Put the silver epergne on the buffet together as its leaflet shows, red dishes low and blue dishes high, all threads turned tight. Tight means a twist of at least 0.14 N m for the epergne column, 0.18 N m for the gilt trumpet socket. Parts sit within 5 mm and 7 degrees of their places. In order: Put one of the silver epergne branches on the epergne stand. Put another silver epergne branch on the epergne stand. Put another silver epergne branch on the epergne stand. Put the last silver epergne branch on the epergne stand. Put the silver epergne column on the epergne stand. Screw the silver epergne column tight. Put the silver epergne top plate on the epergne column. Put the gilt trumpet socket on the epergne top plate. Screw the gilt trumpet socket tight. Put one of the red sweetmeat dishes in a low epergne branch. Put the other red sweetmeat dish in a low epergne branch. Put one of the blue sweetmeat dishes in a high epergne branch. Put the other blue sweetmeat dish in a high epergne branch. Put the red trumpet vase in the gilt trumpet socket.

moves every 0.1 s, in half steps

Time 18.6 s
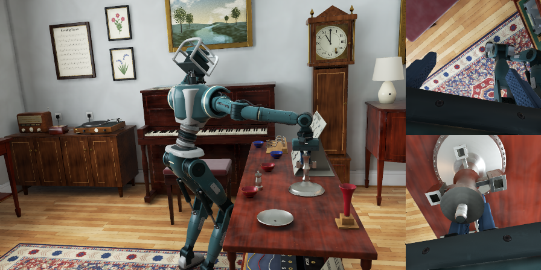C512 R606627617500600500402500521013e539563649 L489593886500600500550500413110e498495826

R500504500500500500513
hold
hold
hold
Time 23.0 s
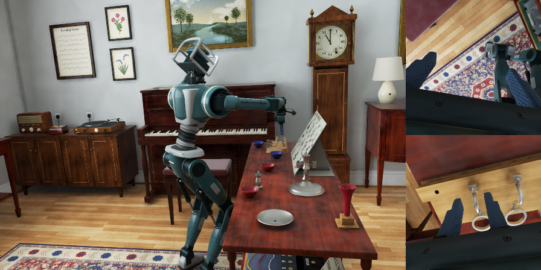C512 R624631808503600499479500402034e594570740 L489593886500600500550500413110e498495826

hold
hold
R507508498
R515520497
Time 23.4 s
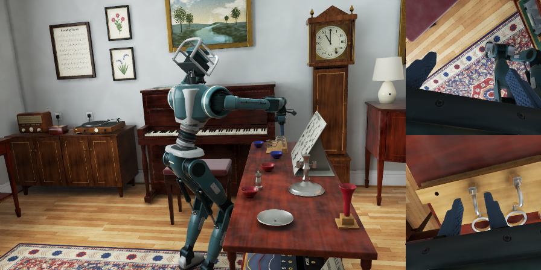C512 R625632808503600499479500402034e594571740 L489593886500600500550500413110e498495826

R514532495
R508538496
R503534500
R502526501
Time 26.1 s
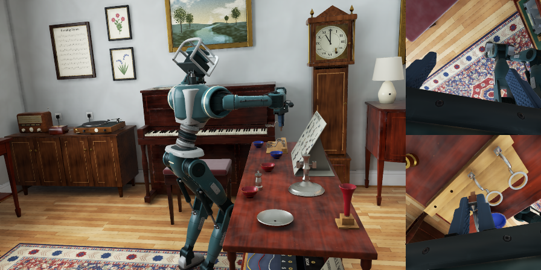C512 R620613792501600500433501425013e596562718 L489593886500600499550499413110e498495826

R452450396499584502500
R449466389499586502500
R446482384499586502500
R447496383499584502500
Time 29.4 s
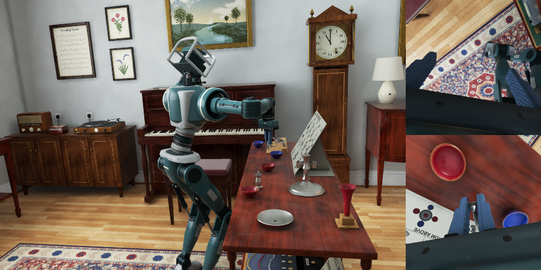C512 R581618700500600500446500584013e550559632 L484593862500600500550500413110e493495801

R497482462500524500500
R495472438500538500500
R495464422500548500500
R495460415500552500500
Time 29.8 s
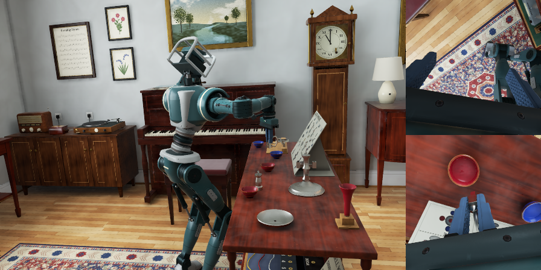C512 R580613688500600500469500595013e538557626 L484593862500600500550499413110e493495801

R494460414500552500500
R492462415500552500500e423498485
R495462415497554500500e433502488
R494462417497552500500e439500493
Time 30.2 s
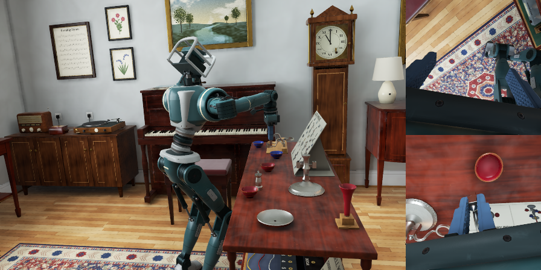C512 R579605672500600501503499600013e521556623 L483593862500600499550499413110e493495801

R495462415500552500500e440496496
R494462414500552500500
R495462415499552502500e455468503
R504472414499554502500
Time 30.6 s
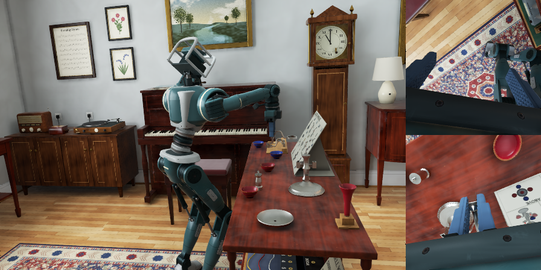C512 R577596651499600501546500589013e509553623 L484593862500600500550500413110e493495801

R514486414498554499500
R526502414498556499500
R537516417498554499500
R541522421498552499500e524502498
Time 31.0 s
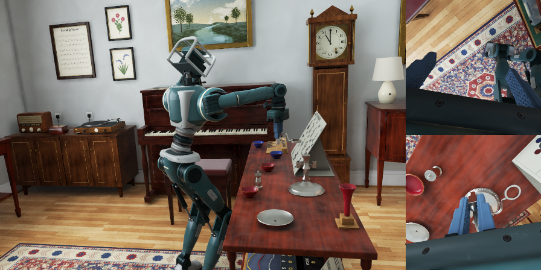C512 R582596633500600501577500563013e508550623 L483593862500600500550499413110e493495801

R541524421500552500500e534504499
R543524419500552500500e538504500
R541526421497552500500e543504500
R543526419497552500500e549504503
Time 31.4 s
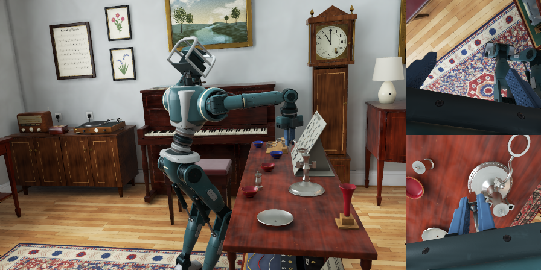C512 R590601615500600501596500529013e516551623 L484593862500600500550499413110e493495801

R541524421498552499500e553508503
R542526424498550499500e556512506
R541528431498548499500e559514508
R536534457498538499500
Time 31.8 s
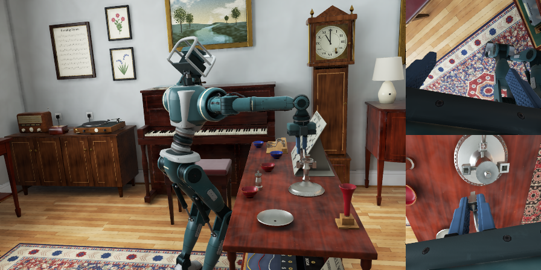C512 R598606599500600501600500492013e528553624 L484593862500600500550500413110e493495801

R528540484498526499500
R518538509498512499500
R510532520500504500500
R503520515
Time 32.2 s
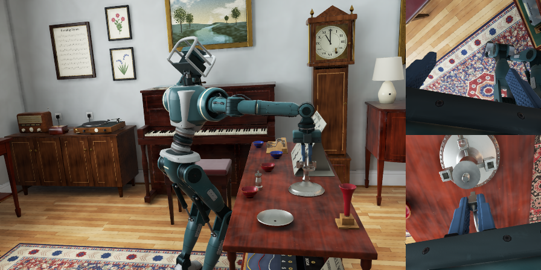C512 R602614598500600500598500480013e532554625 L484593862500600500550499413110e493495801

hold
hold
hold
R503510502498500499500
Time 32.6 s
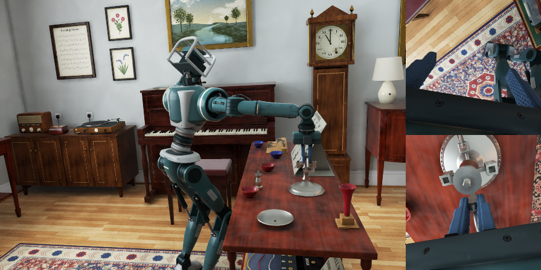C512 R602615599500600500598500480013e532554625 L484593862500600500550500413110e493495801

R504524505
R502528507497502500500
R504524505
R502520504498500499500
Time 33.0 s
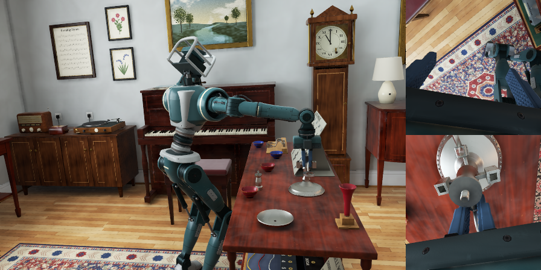C512 R603620600500600499598499479013e533555625 L484593862500600500550500413110e493495801

R500518500
R498520499
R500522500
R500522500
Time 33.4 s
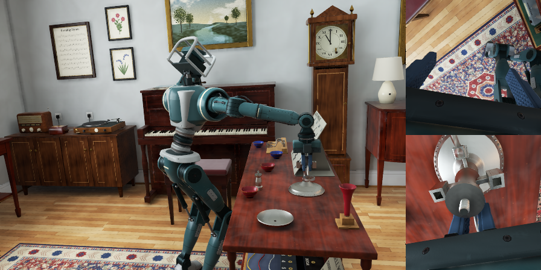C512 R603626600501600499598499479013e533555625 L484593862500600500550500413110e493495801

R500518500
R500510500
hold
R500500500
hold
R500500500500500500513
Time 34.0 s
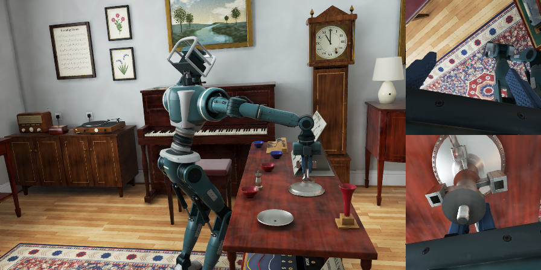C512 R603628600501600499598499479013e534556625 L484593862500600500550500413110e493495801

hold
hold
hold
R500496500
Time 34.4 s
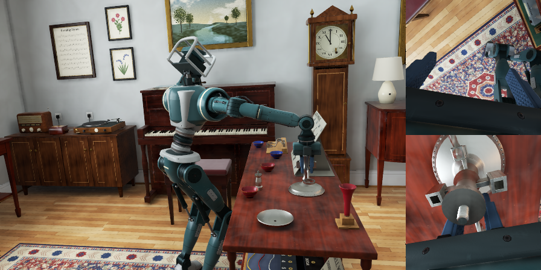C512 R603628600501600499598499479026e534556625 L484593862500600500550500413110e493495801

R500476500e494504498
R500452500
R499430502
R499416502
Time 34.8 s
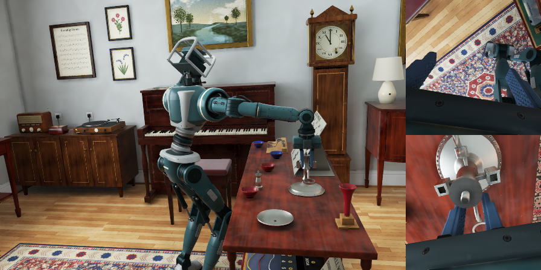C512 R603618600501600499598499479026e532555625 L484593862500600500550500413110e493495801

R499416504500496500500
R500430513502490501508
R503452535502476501500
R504474556500460500500e491498498
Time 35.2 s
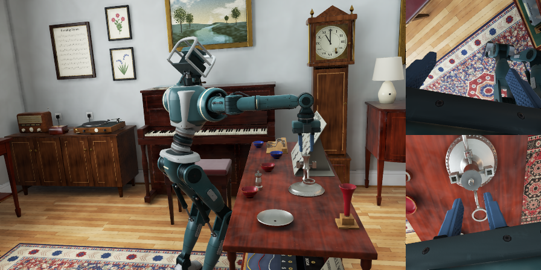C512 R603603604501600499599499488034e531552625 L484593862500600500550500413110e493495801

R505494575500448500500e490506497
R506506586500440500500e497508498
R508512590502436501500
R507512592502434501500
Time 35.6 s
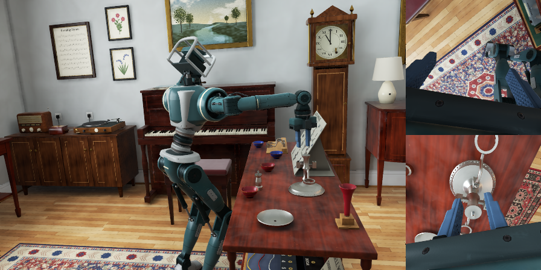C512 R605603619501600499597499524034e530553624 L483593862500600500550500413110e493495801

R507510592502436501500
R506510591502436501500
R506512591502436501500
R506512591501436498500
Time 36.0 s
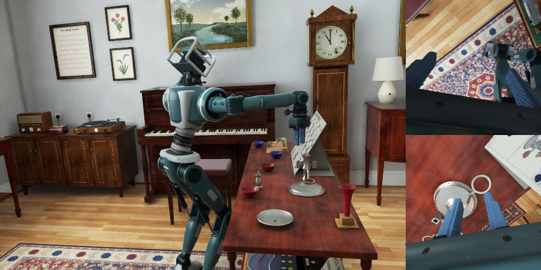C512 R607606641500600500571500571034e533553625 L484593862500600500550500413110e493495801

R507510592501434498500e529514508
R507510589502436501500
R507510592502436501500
R507510592502436501500
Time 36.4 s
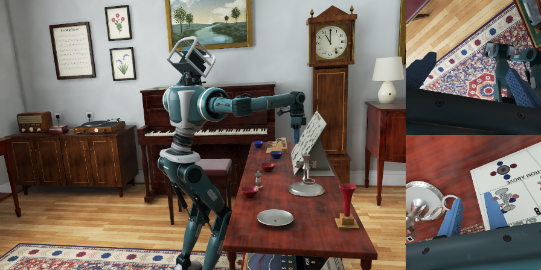C512 R608608660500600501529499596034e541555628 L484593862500600500550500413110e493495801

R506510591500436500500
R506512591500436500500
R506512591500436500500
R506510583502440501500
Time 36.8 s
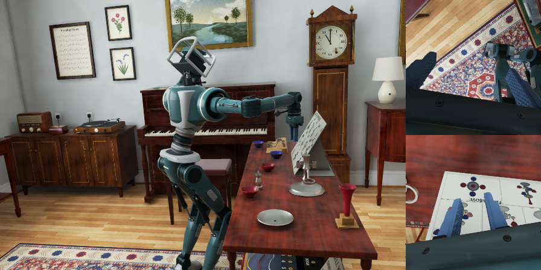C512 R610610680499600500482500598034e552558633 L484593862500600500550500413110e493495801

R505506552500462500500
R502502520500486500500
hold
hold
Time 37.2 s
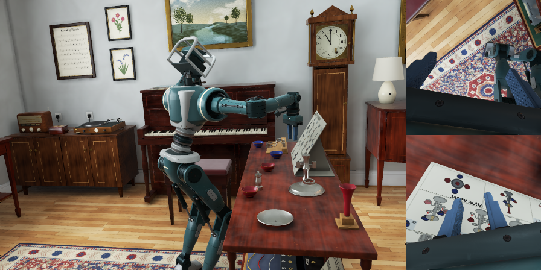C512 R611611687499600500465500594034e557560636 L484593862500600500550500413110e493495801

R503504535500474500500
R506508573500448500500
R507512592500436500500
R507512589500436500500
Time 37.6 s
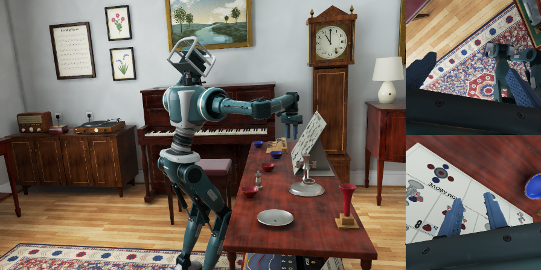C512 R612613699499600499439500579034e565562642 L484593862500600500550500413110e493495801

R506510591500434500500
R507510592500434500500e553512562
R507510592500436500500
R507510592500436500500
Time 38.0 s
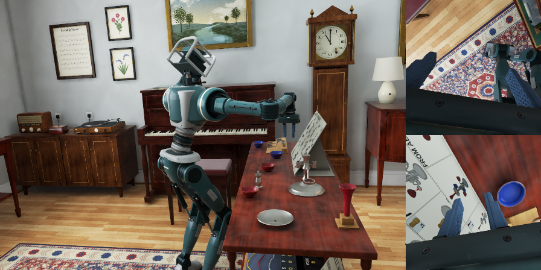C512 R614615718499600498409500541034e576566655 L484593862500600500550500413110e493495801

R507512589500434500500
R508510590500434500500
R508510590501436498500
R508510590501436498500
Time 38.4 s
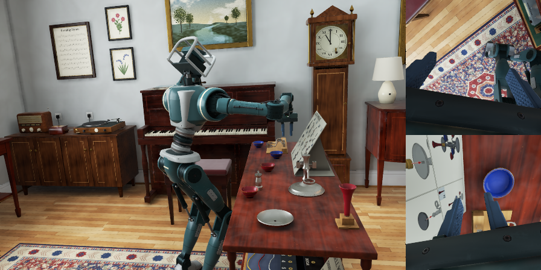C512 R616617738500600497400499494034e585569671 L484593862500600500550500413110e493495801

R507510589501436498500
R507510592500434500500
R507512592500436500500
R507512592501436498500
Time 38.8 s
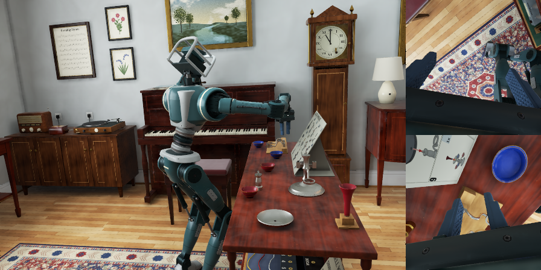C512 R617619757501600497414499449034e589570689 L484593862500600500550500413110e493495801

R507510592501434498500
R507510589501434498500
R507510592501434498500
R508512587501438498500
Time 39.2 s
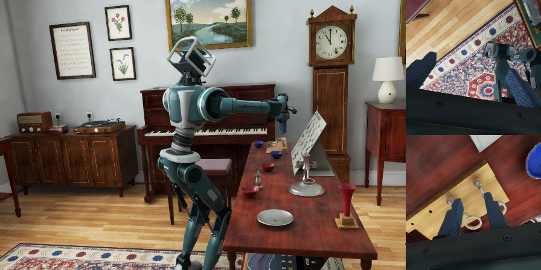C512 R619622774502600498443499418034e590570708 L484593862500600500550500413110e493495801

R505522575501446498500
R504534559501456498500
R503538535501474498500
R503536515501490498500
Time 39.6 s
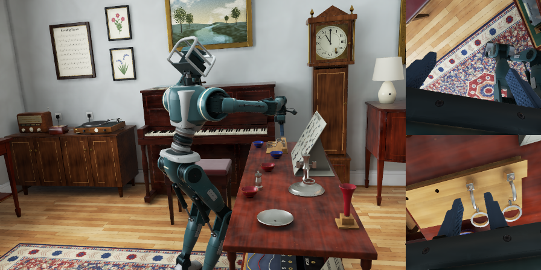C512 R620628789503600499478500403034e587572722 L484593862500600500550500413110e493495801

R502522504
hold
R500500500500500500500
hold
hold
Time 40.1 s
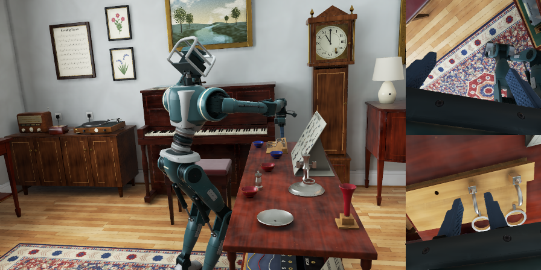C512 R621631790503600499479500402034e586573723 L483593862500600500550500413110e493495801

R508518496
R514536495
R512546497
R504540501
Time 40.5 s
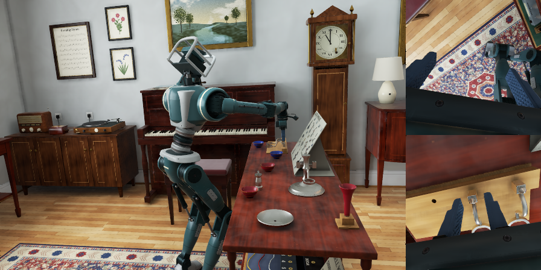C512 R623637789503600499479500402034e585575724 L484593862500600500550500413110e493495801

R502524501500500497500
R500510500
hold
R501500498500500500466
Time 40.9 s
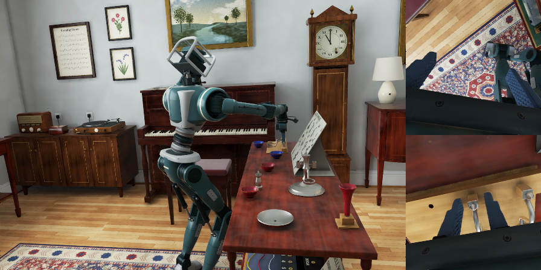C512 R623640789504600499479500402034e585577725 L484593862500600500550500413110e493495801

hold
hold
hold
hold
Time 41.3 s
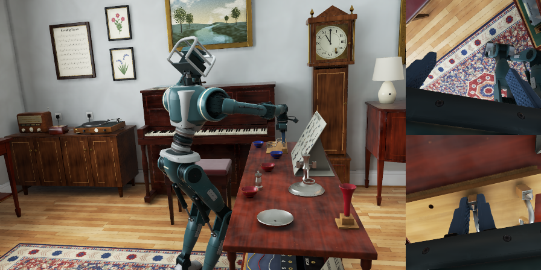C512 R623640789504600499479500402013e585577725 L484593862500600500550500413110e493495801

hold
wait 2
R500496500502500504500
R500490500502500507500
R500482500501500506500
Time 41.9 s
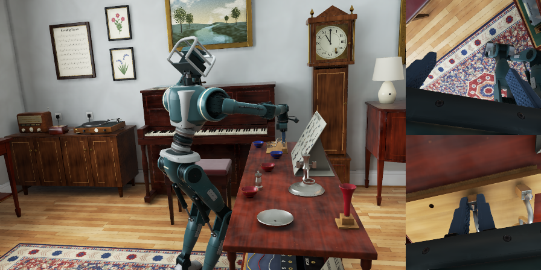C512 R623639789502600500479500402013e585577725 L484593862500600500550500413110e493495801

R500472500
R498460499
R495450494500504500500
R481440482500514500500
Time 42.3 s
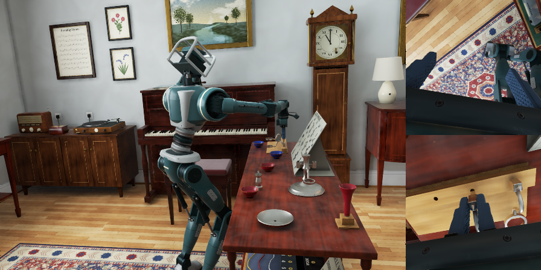C512 R623632789501600500478500403013e586573723 L484593862500600500550500413110e493495801

R465436467499524502500
R455436457499532502500
R450440453499536502500
R447440451500538500500
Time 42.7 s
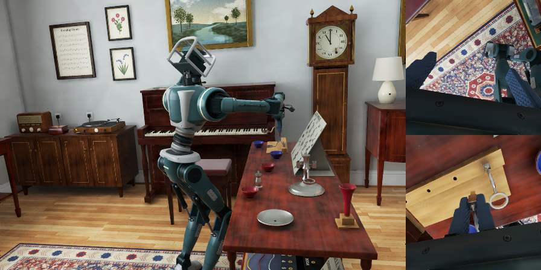C512 R614618781501600500457500410013e590569710 L484593862500600499550499413110e493495801

R445440450499538502500
R447442451500538503500
R447442451500540503500
R447440451499538502500e501470450
